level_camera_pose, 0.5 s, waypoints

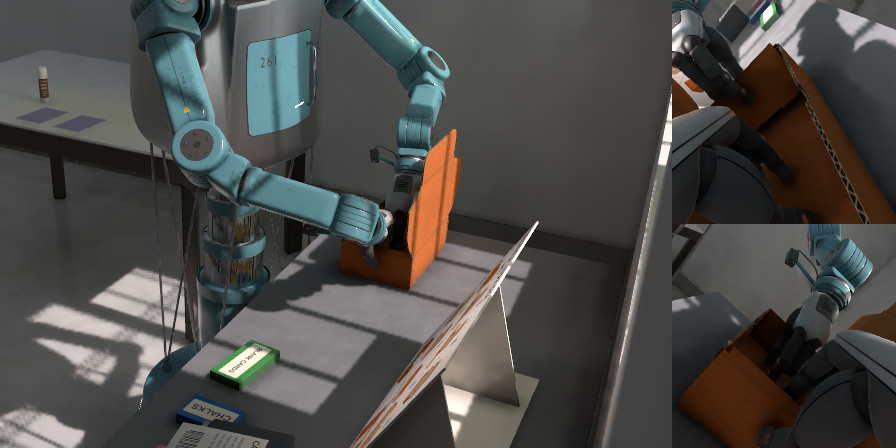R 112 713 1394, 14 94 32, 38 -35 85, 7, tips 14 30 124, 16 59 123, 6 45 68. L 159 744 1517, 7 100 -4, 25 2 97, 18, tips 15 -24 125, 15 -69 125, 6 -44 74. Base. Camera 763, 2 42 91, 100 -5 0
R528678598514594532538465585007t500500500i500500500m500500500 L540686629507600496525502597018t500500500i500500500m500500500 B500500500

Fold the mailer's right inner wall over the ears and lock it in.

R529677599515593534538463585010t502499500i499505502 L540688630506600494525504597016t500499499i500500501m500500499 B500499500
